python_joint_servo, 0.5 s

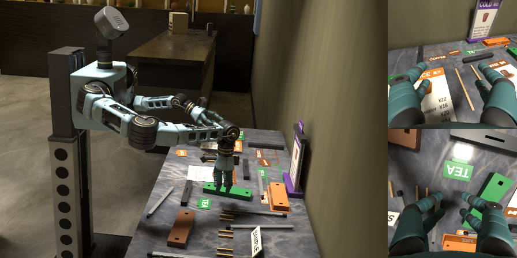R joints 78 40 -82 72 82 -87 -69, 563 -249 82, -2 1 -100, -19 98 1, 29, tips 19 -23 131, 19 22 131, -19 22 131, -19 -22 131. L joints -20 43 8 129 -141 38 -84, 513 279 141, 87 -27 -40, -29 -96 0, 92, tips 19 54 131, 19 -54 131, -19 -53 132, -19 54 131. Torso joints 633. Base. Camera 554 -1590 782, -7 94 -34, 99 10 5
right.servo_j([1.353, 0.692, -1.436, 1.262, 1.429, -1.526, -1.204])
right.gripper.move(0.029)
right.move_thumb(0.019, -0.023, 0.131)
right.move_index(0.019, 0.022, 0.131)
right.move_middle(-0.019, 0.022, 0.131)
right.move_ring(-0.019, -0.022, 0.131)
left.servo_j([-0.341, 0.756, 0.143, 2.248, -2.456, 0.663, -1.459])
left.gripper.move(0.092)
left.move_thumb(0.019, 0.054, 0.131)
left.move_index(0.019, -0.054, 0.131)
left.move_middle(-0.019, -0.053, 0.132)
left.move_ring(-0.019, 0.054, 0.131)
torso.move(0.633)
base.move(0.000, 0.000, 0.000)

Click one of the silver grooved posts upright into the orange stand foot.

right.servo_j([1.353, 0.911, -1.419, 1.214, 1.461, -1.529, -0.752])
right.gripper.move(0.030)
right.move_thumb(0.019, -0.024, 0.131)
right.move_index(0.019, 0.023, 0.131)
right.move_middle(-0.019, 0.023, 0.131)
right.move_ring(-0.019, -0.023, 0.131)
left.servo_j([-0.341, 0.754, 0.141, 2.246, -2.459, 0.662, -1.459])
left.move_middle(-0.019, -0.054, 0.132)
left.move_ring(-0.019, 0.055, 0.131)
